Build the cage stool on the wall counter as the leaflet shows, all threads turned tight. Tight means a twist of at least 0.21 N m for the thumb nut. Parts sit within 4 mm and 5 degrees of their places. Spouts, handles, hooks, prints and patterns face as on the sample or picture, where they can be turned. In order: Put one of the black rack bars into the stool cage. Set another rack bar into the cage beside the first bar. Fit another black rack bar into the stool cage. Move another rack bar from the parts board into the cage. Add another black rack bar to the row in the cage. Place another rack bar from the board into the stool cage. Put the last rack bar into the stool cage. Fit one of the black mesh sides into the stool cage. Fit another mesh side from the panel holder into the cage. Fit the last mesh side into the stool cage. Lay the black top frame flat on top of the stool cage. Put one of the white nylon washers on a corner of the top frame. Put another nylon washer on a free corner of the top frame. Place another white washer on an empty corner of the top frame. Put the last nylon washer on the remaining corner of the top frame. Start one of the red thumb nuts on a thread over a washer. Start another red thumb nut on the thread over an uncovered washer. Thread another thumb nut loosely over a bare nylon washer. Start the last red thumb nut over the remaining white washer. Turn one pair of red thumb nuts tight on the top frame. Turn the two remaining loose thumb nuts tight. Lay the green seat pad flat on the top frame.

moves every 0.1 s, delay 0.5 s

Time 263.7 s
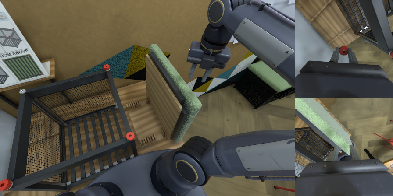C554 R546591340499600503595502469036e579538267 L356625269501600502595499470028e388564197

hold
hold
L501500499
hold
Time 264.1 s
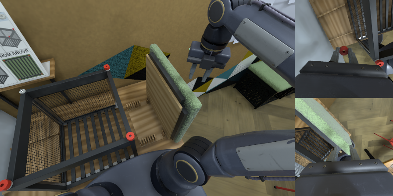C554 R546591340499600503595502469036e578538267 L352612280500600501600500498028e387557209

L501499502500499500500
L500495515500492500500
L499491530499485500500
L500492540499482501500
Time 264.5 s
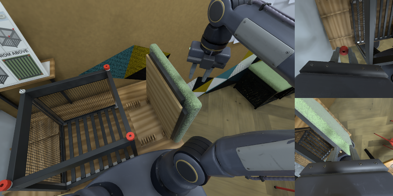C554 R546591340499600503595502469036e579538267 L351609284499600501600500508028e386556214

L501496541500481501500
L501499539500481501500e486510535
L502501539500481501500e487512536
L502502540500481502500e490511538
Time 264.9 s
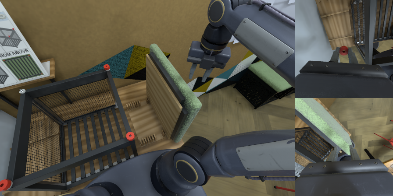C554 R546591340499600503595502469036e578538267 L351609287500600501599500512028e385556216

L503502540500482502500e494510538
L503502540501481501500e496511540
L503502539501481501500e499511540
L502502539500482501500e502512542
